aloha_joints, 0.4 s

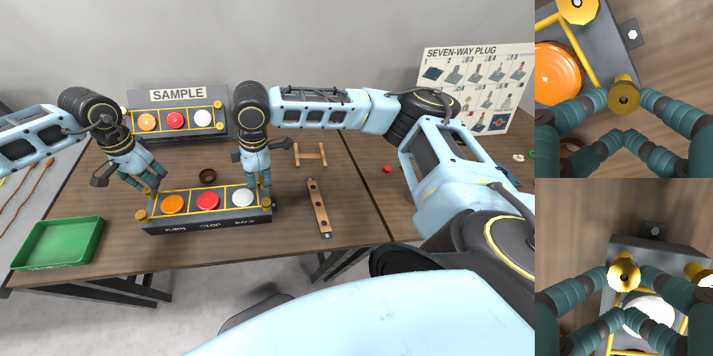R joints 82 44 -82 115 86 -94 -102, 418 -131 95, 0 0 -100, -99 14 0, 19, tips 18 -17 131, 19 18 131, -19 6 127, -19 -6 127. L joints 97 31 -101 86 -83 83 103, 520 125 95, -1 0 -100, 66 75 -1, 19, tips 19 17 130, 19 -18 131, -19 -6 127, -19 6 127. Torso joints 684. Base. Camera 122 -30 525, 54 -24 -80, -41 -91 0
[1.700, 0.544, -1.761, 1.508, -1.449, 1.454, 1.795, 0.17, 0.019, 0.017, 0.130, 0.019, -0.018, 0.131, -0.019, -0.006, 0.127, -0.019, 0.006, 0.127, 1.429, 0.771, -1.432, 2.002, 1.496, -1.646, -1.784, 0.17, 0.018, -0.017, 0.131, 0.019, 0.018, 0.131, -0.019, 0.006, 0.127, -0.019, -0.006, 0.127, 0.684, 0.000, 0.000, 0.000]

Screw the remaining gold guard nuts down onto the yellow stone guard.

[1.701, 0.576, -1.748, 1.608, -1.464, 1.458, 0.711, 0.04, 0.018, 0.004, 0.126, 0.019, 0.002, 0.123, -0.019, 0.002, 0.123, -0.019, -0.002, 0.123, 1.419, 0.791, -1.411, 1.962, 1.488, -1.656, -0.691, 0.04, 0.018, -0.005, 0.126, 0.019, -0.003, 0.122, -0.019, -0.001, 0.123, -0.019, 0.002, 0.123, 0.683, 0.000, 0.000, 0.000]
